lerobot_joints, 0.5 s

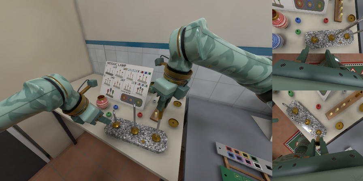R joints 114 40 -70 119 149 -130 -80, 451 -142 237, 15 8 -98, 47 -88 0, 15. L joints 90 40 -61 125 108 -105 -114, 494 88 161, 34 -36 -87, -73 -69 1, 54. Torso joints 207. Base. Head -8 32. Camera 215 -12 462, 84 -12 -53, -14 -99 0
{"right_j1.pos": 114.5, "right_j2.pos": 40.3, "right_j3.pos": -70.1, "right_j4.pos": 118.5, "right_j5.pos": 148.6, "right_j6.pos": -129.5, "right_j7.pos": -80.4, "right_grip.pos": 14, "left_j1.pos": 89.9, "left_j2.pos": 40.4, "left_j3.pos": -61.4, "left_j4.pos": 125.0, "left_j5.pos": 108.5, "left_j6.pos": -105.2, "left_j7.pos": -114.0, "left_grip.pos": 49, "t1.pos": 207.3, "forward.pos": 0.0, "left.pos": 0.0, "turn_left.pos": 0.0, "pan.pos": -8.0, "tilt.pos": 32.0}

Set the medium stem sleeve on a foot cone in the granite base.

{"right_j1.pos": 105.1, "right_j2.pos": 41.5, "right_j3.pos": -69.7, "right_j4.pos": 123.4, "right_j5.pos": 138.3, "right_j6.pos": -126.3, "right_j7.pos": -81.4, "right_grip.pos": 0, "left_j1.pos": 89.9, "left_j2.pos": 40.4, "left_j3.pos": -61.4, "left_j4.pos": 125.0, "left_j5.pos": 108.5, "left_j6.pos": -105.2, "left_j7.pos": -114.0, "left_grip.pos": 49, "t1.pos": 207.3, "forward.pos": 0.1, "left.pos": 0.0, "turn_left.pos": 0.0, "pan.pos": -7.9, "tilt.pos": 32.1}
